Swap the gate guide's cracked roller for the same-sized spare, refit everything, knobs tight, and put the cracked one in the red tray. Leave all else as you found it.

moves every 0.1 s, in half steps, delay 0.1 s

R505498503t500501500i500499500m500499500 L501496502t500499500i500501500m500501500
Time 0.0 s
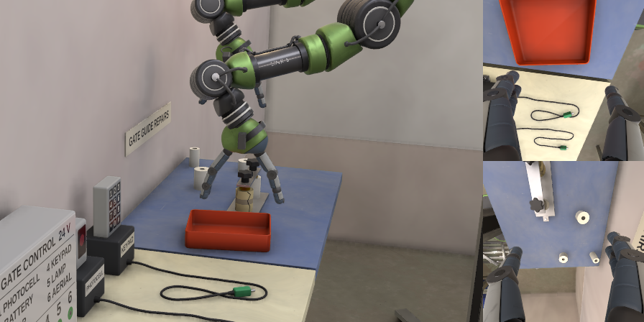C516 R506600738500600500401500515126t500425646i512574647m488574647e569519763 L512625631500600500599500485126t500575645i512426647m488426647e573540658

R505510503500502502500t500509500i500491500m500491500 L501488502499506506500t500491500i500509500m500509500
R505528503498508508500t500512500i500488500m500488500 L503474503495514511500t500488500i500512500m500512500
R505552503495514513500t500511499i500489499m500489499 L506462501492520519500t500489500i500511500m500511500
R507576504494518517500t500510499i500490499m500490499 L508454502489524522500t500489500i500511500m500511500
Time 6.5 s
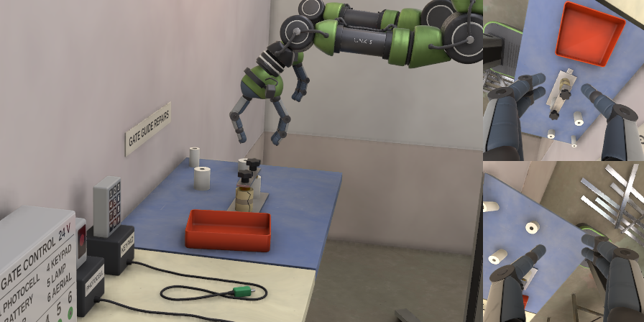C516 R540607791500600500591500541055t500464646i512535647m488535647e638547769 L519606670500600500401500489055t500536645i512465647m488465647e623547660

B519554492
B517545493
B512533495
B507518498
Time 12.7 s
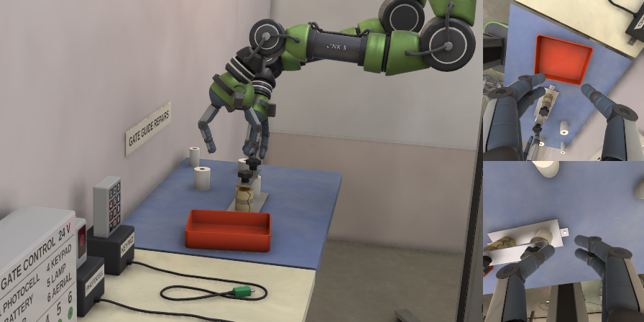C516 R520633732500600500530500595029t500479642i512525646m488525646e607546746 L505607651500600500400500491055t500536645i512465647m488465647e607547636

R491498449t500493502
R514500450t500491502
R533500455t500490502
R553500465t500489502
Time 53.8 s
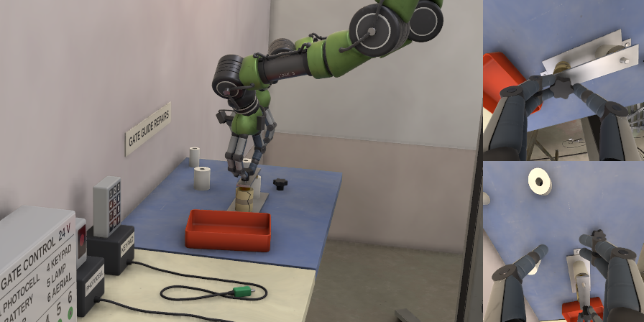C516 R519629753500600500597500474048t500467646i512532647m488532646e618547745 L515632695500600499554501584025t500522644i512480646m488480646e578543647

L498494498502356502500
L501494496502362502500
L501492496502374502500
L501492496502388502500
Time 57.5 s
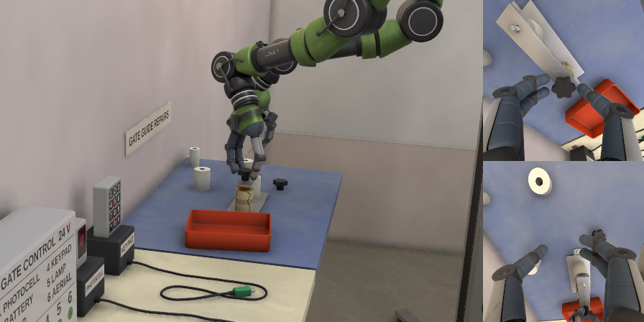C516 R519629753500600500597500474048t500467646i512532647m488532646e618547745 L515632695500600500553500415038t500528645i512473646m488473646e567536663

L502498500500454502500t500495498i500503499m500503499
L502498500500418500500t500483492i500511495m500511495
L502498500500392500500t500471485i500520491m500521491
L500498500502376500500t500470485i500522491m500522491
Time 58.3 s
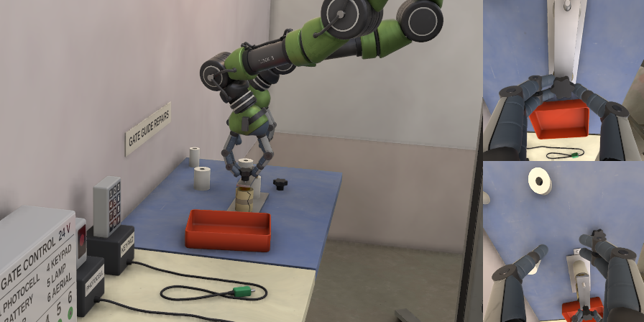C516 R519629753500600500597500474048t500467646i512532647m488532646e618547745 L515632694499600500599501486024t500521644i512480645m488480645e565537658

L500496502502366500500
L498496502502366500500
L498496502502366500500
L498496500502366500500
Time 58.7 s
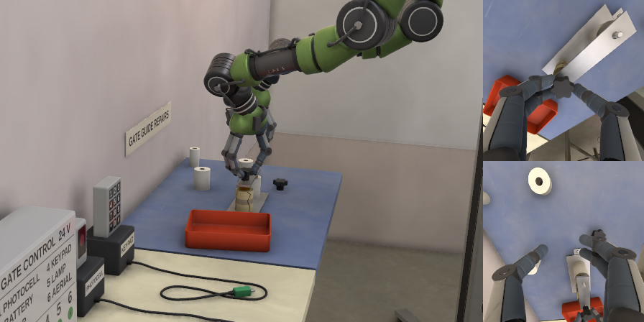C516 R519629753500600500597500474048t500467646i512532647m488532646e618547745 L515632695500600499582501557024t500521644i512480645m488480645e572541651

L498496500502366500500
L498496500502366502500
L498496500502366502500
L498494500502368502500
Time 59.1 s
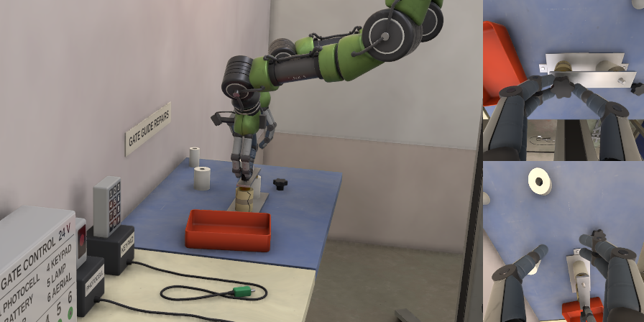C516 R519629753500600500597500474048t500467646i512532647m488532646e618547745 L515632695501600499521501598024t500521644i512480645m488480645e584545644

L498494498502372502500
L498492498502386502500
L498490498501402504500
L500490500501432504500
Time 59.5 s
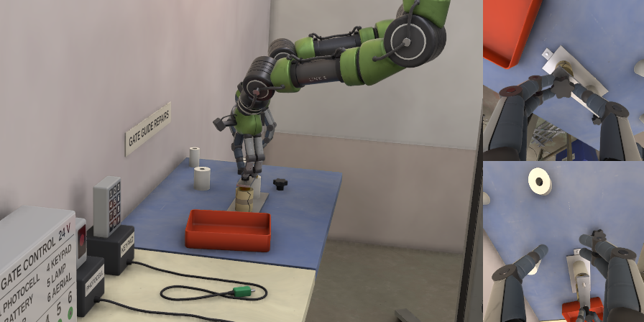C516 R519629753500600500597500474048t500467646i512532647m488532646e618547745 L515632695502600499451501587024t500522644i512480645m488481645e594547641

hold
hold
hold
hold
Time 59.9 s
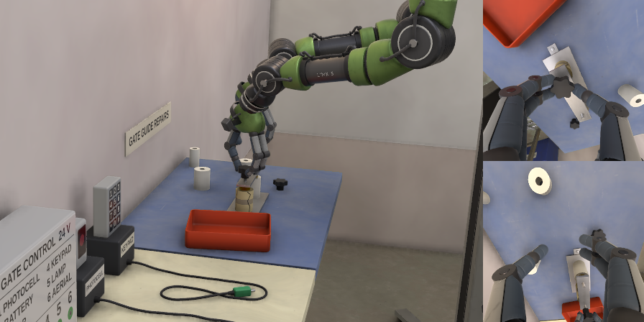C516 R519629753500600500597500474048t500467646i512532647m488532646e618547745 L515630695500600500427500569024t500521643i512479646m488480645e597547639

hold
L502490498
R503498496t500501500i500499500 L502478498
R501498486t500506499i500495499m500496500 L505464497
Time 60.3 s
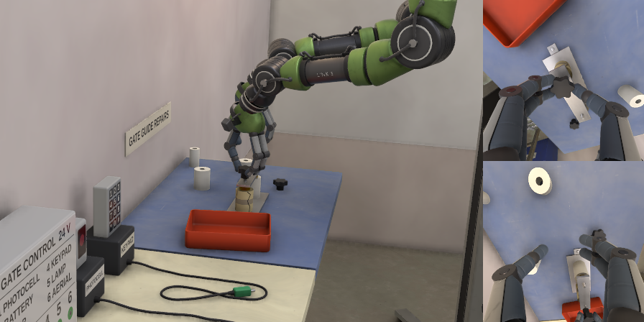C516 R518629753500600500597500474048t500467646i512532647m488532646e618547745 L514630695500600500427500569024t500521643i512479646m488480646e597547639

R500498469t500502500i500498500m500498500 L507458493
R497496438500498500500t500508498i500494499m500494499 L523472484
R497496408500496498500t500499500i500501500m500499500 L544496472
R498494382500494498500i500501500m500501500 L567528456500502500500t500471486i500525489m500523490
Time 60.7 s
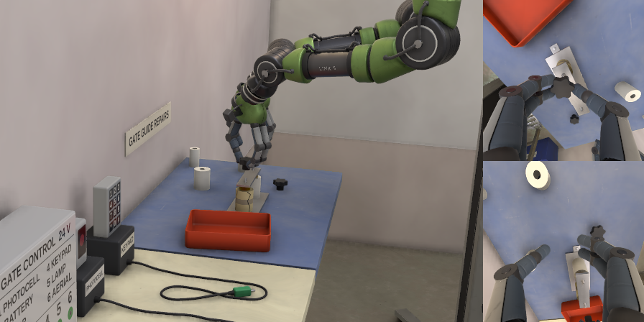C516 R518629749500600500597500474040t500471645i512529646m488529646e618547745 L515625694500600500427500569024t500521643i512479646m488480645e599547638

R497492365498494498500t500496501 L584550443
R499492357498494498500 L596564437500502500500
R497494357498494498500 L598568433500502500500
R496502369498494498500 L596572437
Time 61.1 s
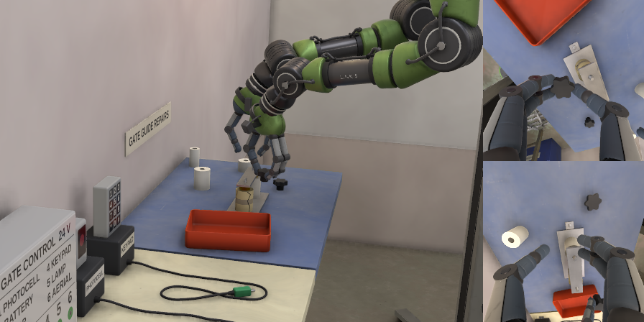C516 R518628729501600500597499477043t500470645i512529646m488530646e614547743 L527631686500600500428500569024t500521643i512479645m488480645e610546631

R497514387498494498500 L589574442500502500500
R499534422 L565576457
R500550455 L541572475
R503552484 L518560489
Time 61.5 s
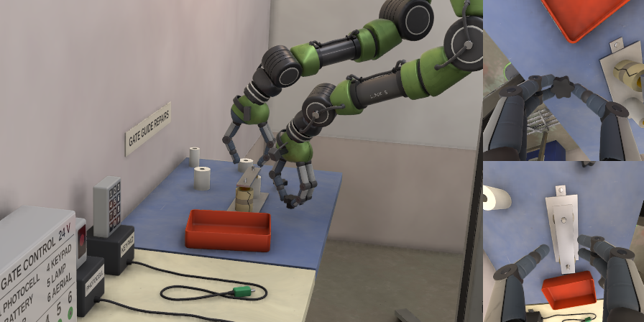C516 R517630709503600500598498481043t500469645i512529646m488530646e607545738 L542643677500600500429500570024t500521643i512479645m488480645e619545626

R501542496t500504500i500496500m500497500 L507546497t500478491i500520493m500518493
R502526500t500512500i500489500m500489500 Lt500492498i500507498m500506498
R502514500t500512500i500489500m500489500 L502512500500502500500t500501500i500499500m500499500
Rt500505500i500497500m500489500 Lt500502500i500498500m500498500
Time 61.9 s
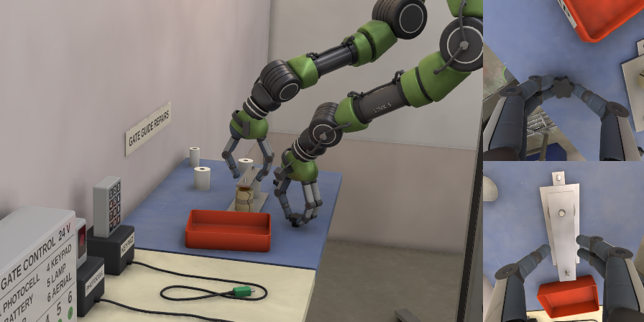C516 R517638707503600500598497481035t500474645i512526646m488526646e603544736 L544652675500600500429500570025t500522644i512479646m488480646e617545628

Rt500505498i500496499m500496499 Lt500503500i500497500m500498500
Rt500518492i500486495m500487495 Lt500503500i500496500m500496500
Rt500530485i500477491m500478491 Lt500511501i500490501m500488501
Rt500533482i500473489m500475489 Lt500509501
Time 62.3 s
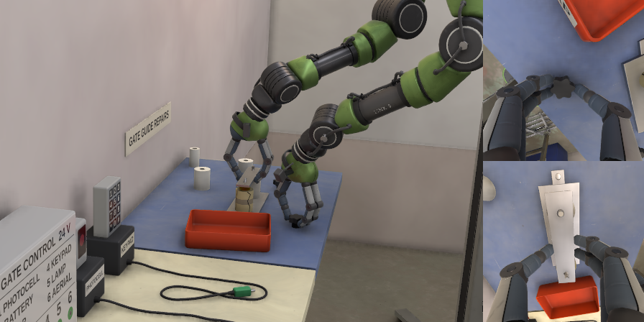C516 R517638707503600500598497481027t500479645i512522646m488522647e603544736 L544652675500600500429500571032t500525644i512475646m488477646e616545628

Rt500531484m500474489 Lt500507501i500493500
hold
R502496500 Li500498500
R500490500 Lt500501500
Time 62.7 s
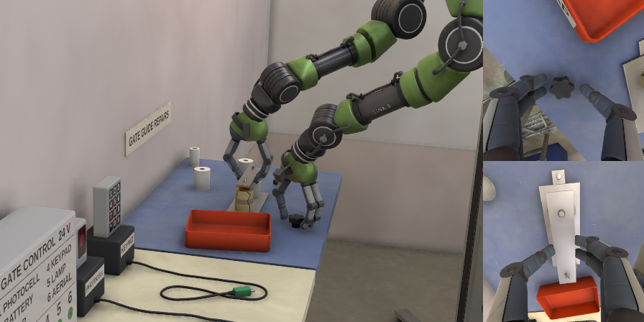C516 R517638707503600500598497481025t500480644i512522646m488522646e603544736 L544652675500600500429500571051t500534645i512467646m488466647e616545628

R500486500
R500480498
R502484498
hold
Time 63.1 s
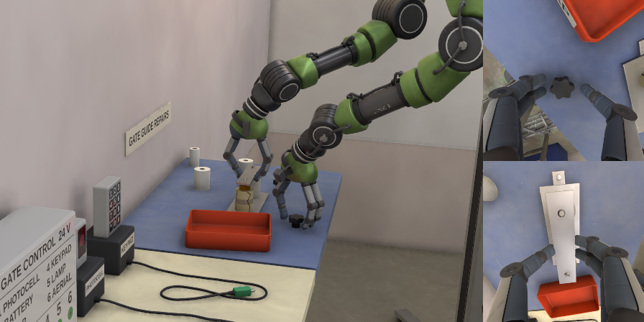C516 R517637707503600500598497481025t500480644i512522646m488522646e604545736 L544652675500600500429500571052t500535645i512466647m488466647e616545628

R502494500
hold
hold
hold
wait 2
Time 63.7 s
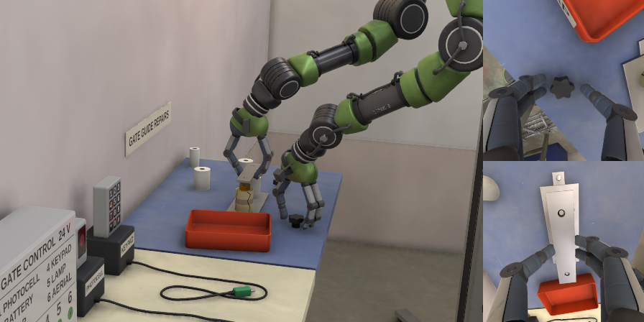C516 R517636707503600500598497481025t500480644i512522646m488522646e604545737 L544652675500600500429500571052t500535645i512466647m488466647e616545628

R500488500
R500476498 L502498500
R502456498 L502488500
R504440503 L502472500
R512428523 L497444504
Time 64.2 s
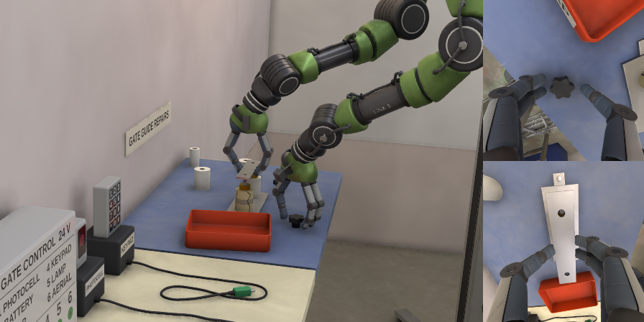C516 R516633707503600500598497481025t500480644i512522646m488522646e605545737 L544652675500600500429500571052t500535645i512466647m488466647e617545628

R522422547 L490418508t500496500i500504500m500504500
R534428578 L474400521498500500500t500495500i500505500m500505500
R545438604 L452398536i500505500m500505500
R550448620t500529485i500472488m500473488 L429414554t500499500i500501500m500501500
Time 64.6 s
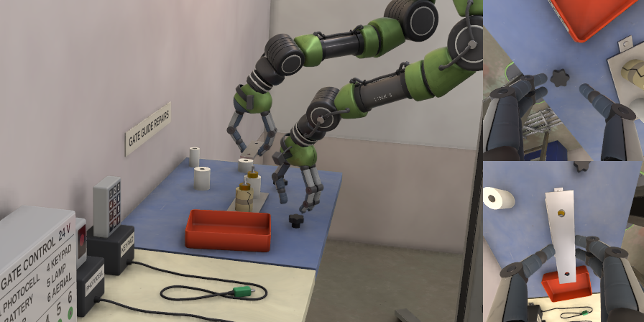C516 R519621712503600500598497481025t500480644i512522646m488522646e613546741 L542641676500600500429500571047t500532645i512468647m488469647e620544626

R551452626 L410436564498500498500t500497499i500503499m500503499
R550456620 L397458572496500497500t500497500i500503500m500503500
R546460611 L394476574
R537468584 L408496564496500497500t500494499i500505499m500505499
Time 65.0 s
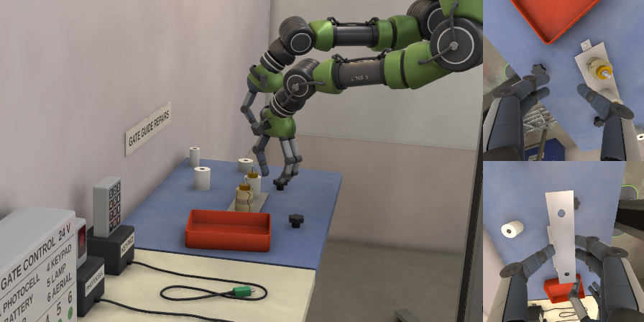C516 R527613732503600499598497481025t500480644i512522646m488522646e627547746 L529629686501600499429501571040t500529645i512472646m488472646e611546631

R527476560 L429516552t500499500i500501500m500501500
R516486532 L458540531m500499500
L479556514t500502501
L493554503
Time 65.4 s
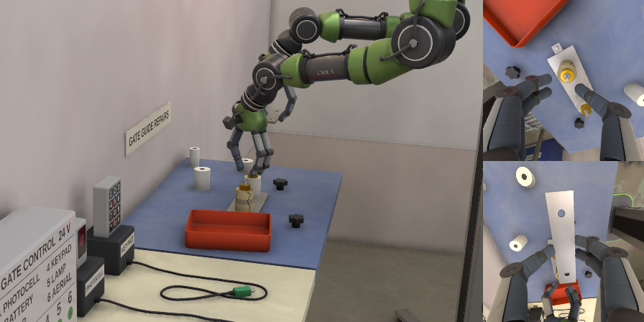C516 R532609744503600499598497481025t500480644i512522646m488522646e634546746 L516631695503600497429504571035t500526645i512474646m488474646e596547640

L500542500t500497500i500504500m500504500
R502498498 L502524498t500488500i500512500m500511500
L502514498m500511500
Lt500498500i500502500m500502500
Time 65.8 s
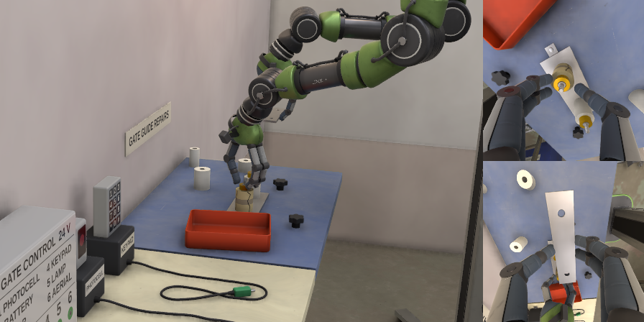C516 R532609745503600500598497481025t500480644i512522646m488522646e634546746 L515638695503600497429504571029t500523645i512478647m488477646e592546642

Lt500497498i500503498m500502499
L502500500t500496498i500504498m500502499
Lm500503499
hold
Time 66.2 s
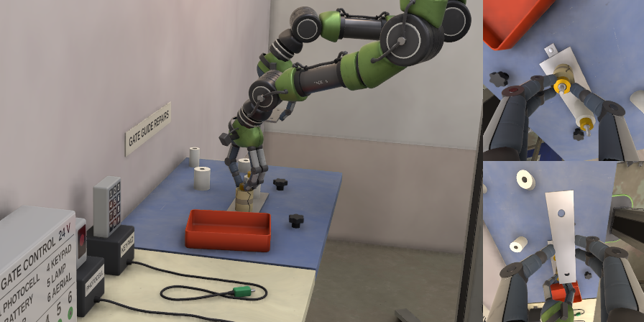C516 R532609745503600500598497481025t500480644i512522646m488522646e634546746 L515639695502600497429504571019t500518644i512482646m488482646e592546643

Li500504499
L502492500t500496499i500505499m500503499
L502484500
Rt500529486 L502466500
L502444500500502500500t500496499i500506498m500503499
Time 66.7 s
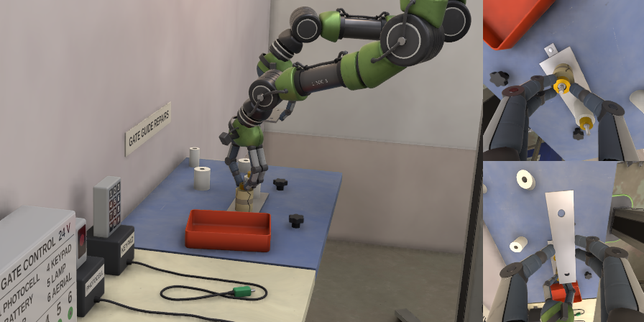C516 R532609745503600500598497481025t500480644i512522646m488522646e634546746 L515639695502600498429503571018t500517644i512482646m488483646e592546642

L506432499500506500500
L514434501500508500500
L530458502500510500500t500495498m500503499
L550494505500512500500t500494498i500506498m500504499
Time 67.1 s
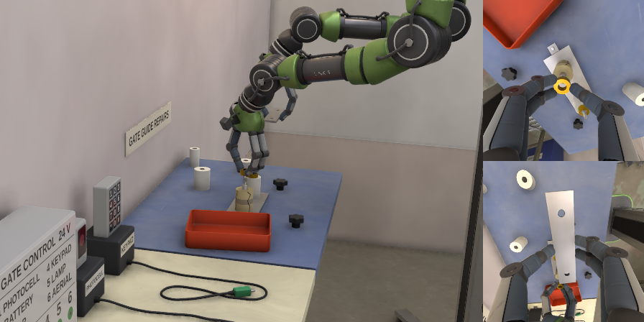C516 R532609745503600500598497481025t500480644i512522646m488522646e634546746 L515629696502600498431503572018t500518645i512482646m488483646e596547640

L571532510500514498500t500493498i500507498m500505499
L589562513498516498500i500508498
L599580515498518498500t500493498
L603588514498518500500
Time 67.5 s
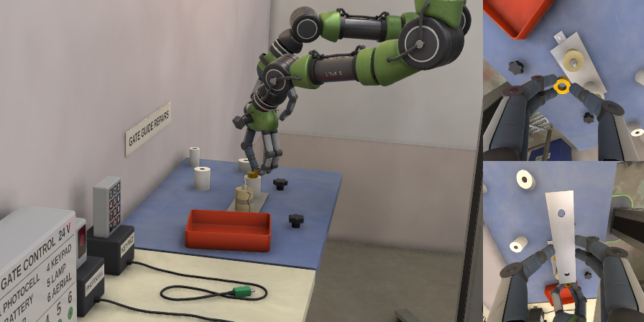C516 R532609745503600500598497481025t500480644i512522646m488522646e634546746 L525632697503600497437504577017t500517645i512482646m488484646e601547637

L590588511500516500500
L564584506
L536572503502506500500
L516556501
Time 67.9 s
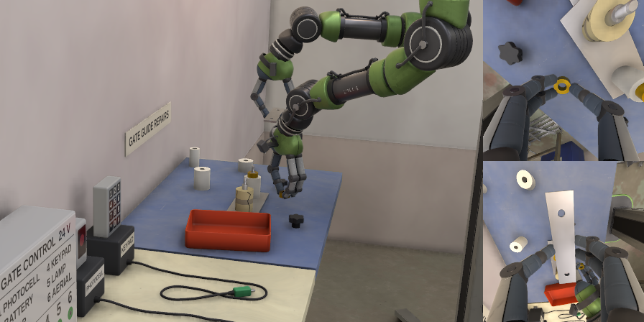C516 R532609745503600500598497481025t500480644i512522646m488522646e634546746 L539646699502600496444505583017t500517645i512482646m488484646e603547635

L506536501t500496499i500504499m500502499
L502518500500502500500t500501500i500501500m500501500
Lt500501500i500499500m500498500
Lt500503500i500497500m500497500
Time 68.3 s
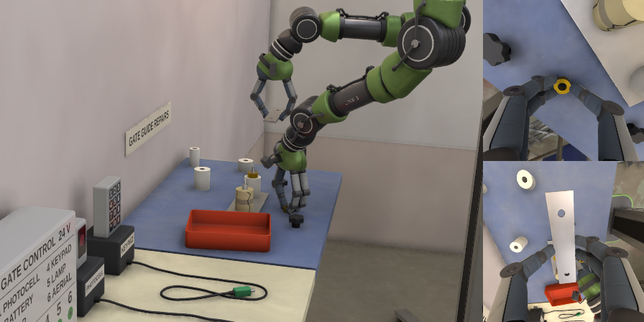C516 R532609745503600500598497481025t500480644i512522646m488522646e634546746 L541654699502600496445504583018t500518645i512482647m488484646e600547638

Lt500504500i500496500m500496500
Rt500528487m500472487 Lt500509500i500492499m500491500
L500500500t500513501i500492500m500490501
Lt500513501
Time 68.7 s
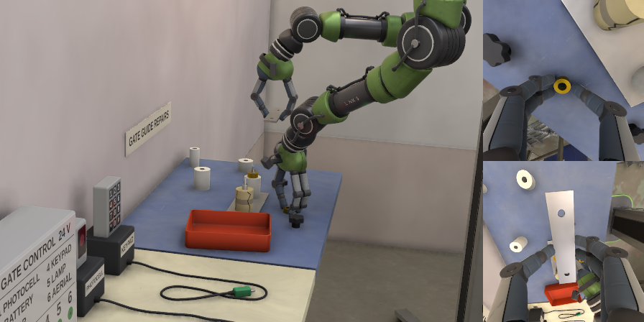C516 R532609745503600500598497481025t500480644i512522646m488522646e634546746 L541654699502600496446505584026t500521644i512477647m488479646e600547638

Lt500511501m500496500
Lt500509501
L502490498
L500476498t500505501
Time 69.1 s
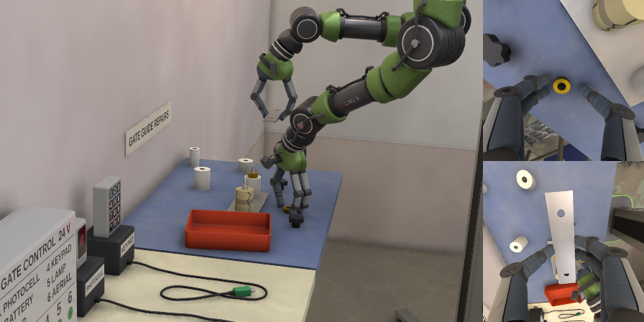C516 R532609745503600500598497481025t500480644i512522646m488522646e634546746 L541654699502600496446504584043t500532645i512472647m488472646e600547638

L492452498t500501501
L480432496t500501500i500494500m500494500
L451428493502500500500t500499500
L423432487
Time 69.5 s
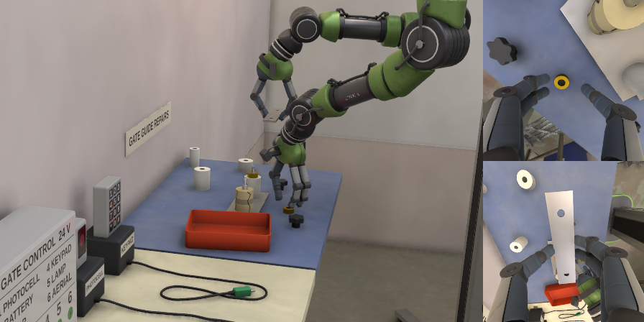C516 R532609745503600500598497481025t500480644i512522646m488521646e634546746 L540648699502600496446505584049t500536646i512470647m488470646e602547636

L399442483504500503500m500498500
L391450483
L401466483
L421486487
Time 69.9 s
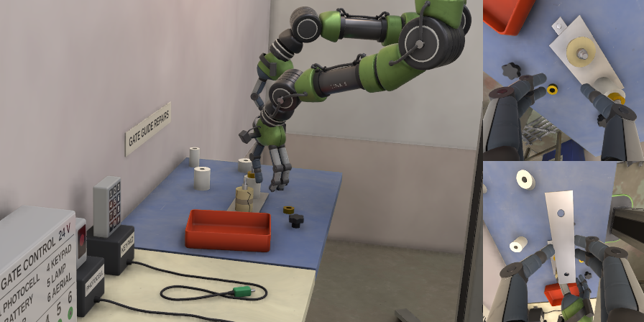C516 R532609745503600500598497481025t500480644i512522646m488521646e634546746 L526638697502600498446503584052t500536646i512466647m488466646e599547638

L451514491
L476536496
L493542497
L500536498t500495500i500504500m500504500
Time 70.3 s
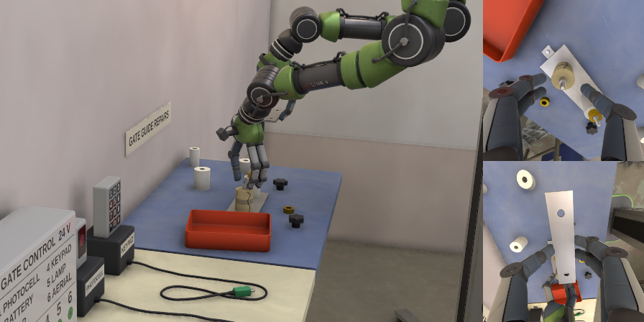C516 R532609745503600500598497481025t500480644i512522646m488521646e634546746 L515638695502600498446503584053t500535646i512466647m488466646e592546642

L500522500t500488500i500512500m500512500
L502514500t500488500i500512500
Lt500495499i500503500m500503500
L502502500502500500500t500487495i500510497m500508498
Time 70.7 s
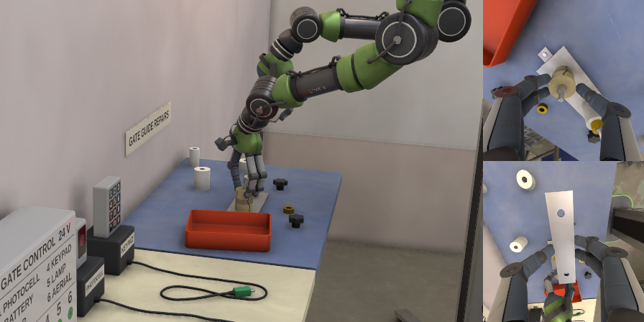C516 R532609745503600500598497481025t500480644i512522646m488521646e634546746 L515643695501600498446503584035t500526646i512474647m488474646e590546643

Lt500477490i500519493m500517494
Lt500470485i500526490m500524491
L502498498i500526490m500524491
Lt500471486i500528490m500525491
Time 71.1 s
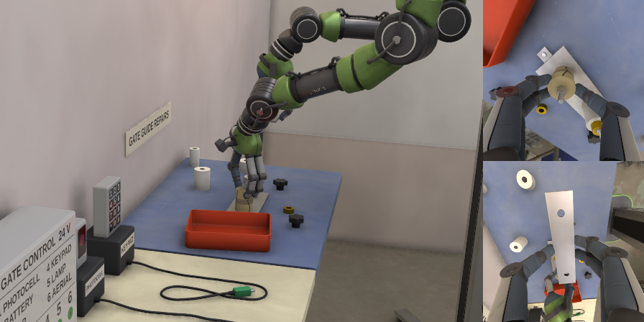C516 R532609745503600500598497481025t500480644i512522646m488521646e634546746 L515644695501600498446502584030t500523644i512475646m488476646e589546644

Lt500473488i500526491m500523492
L502492498t500479492i500521493m500519494
L502482498m500518494
L502464500
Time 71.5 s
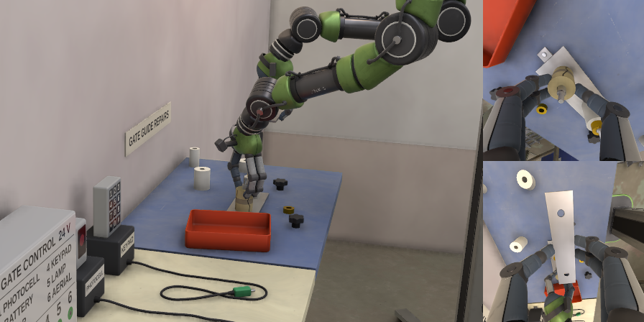C516 R532609745503600500598497481025t500480644i512522646m488521646e634546746 L515643695501600498446502584030t500523644i512475646m488476646e590546643

L502440500t500479492
L502416500
L502396500
L501386496t500477492i500522493m500519494
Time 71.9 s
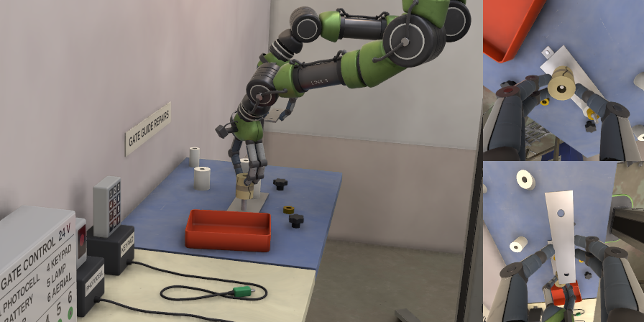C516 R532609745503600500598497481025t500480644i512522646m488521646e634546746 L515633695501600499446502584030t500523644i512475646m488476646e593546641

L500382492t500474489i500524491m500522492
L497400473t500471487i500527490m500524491
L493432452t500470485i500528489m500525490
L488478424
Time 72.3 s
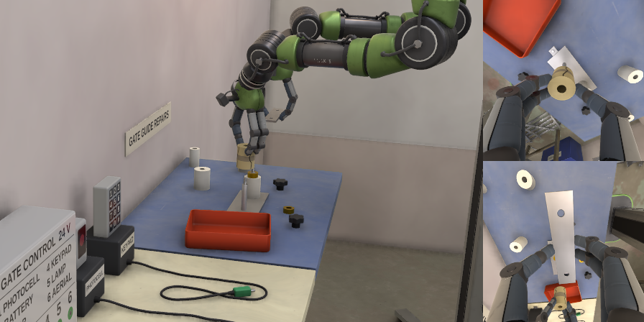C516 R532609745503600500598497481025t500480644i512522646m488521646e634546746 L514616693501600499446502584030t500523644i512475646m488476646e598547638

L484520403498500500500t500470486
L481550386
L480566378
L482570381498500500500
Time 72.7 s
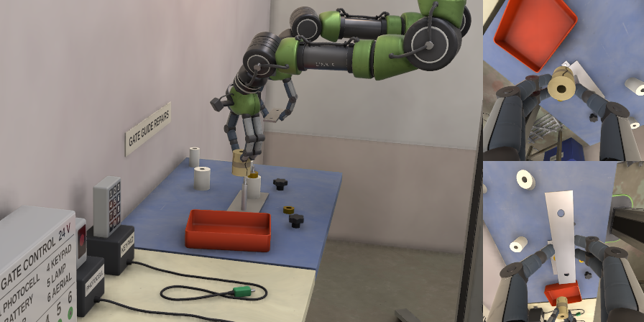C516 R532609745503600500598497481025t500480644i512522646m488521646e634546746 L511619678501600498446502584030t500522644i512475646m488476646e601547637

L481568386
L485558406
L489544429
L494526456
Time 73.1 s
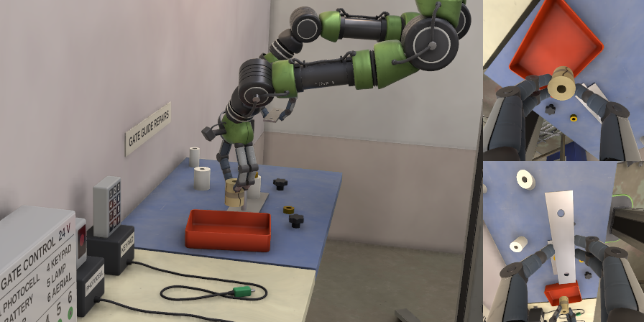C516 R532609745503600500598497481025t500480644i512522646m488521646e634546746 L508630660502600498446503584030t500522644i512475646m488476646e599547637

L498512477
hold
hold
L502498500
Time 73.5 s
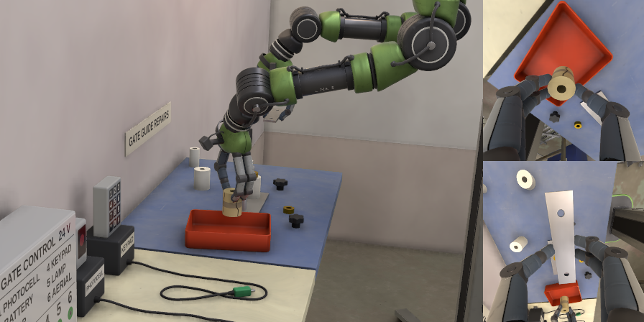C516 R532609745503600500598497481025t500480644i512522646m488521646e634546746 L508632656502600498446503584030t500522644i512475646m488476646e598547637

hold
L502500500
L500510500
L500524498
L500546498
L500560498500500498500
